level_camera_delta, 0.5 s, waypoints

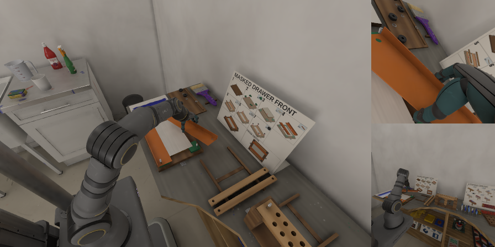R -15 605 582, -3 100 -4, 69 5 72, 69, tips 12 1 105, 18 86 105, 3 79 105. Base. Camera 703, -4 71 71, 100 5 0

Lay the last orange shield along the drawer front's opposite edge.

R463512537515538482484t501516500i500494502m500496500 B500500500
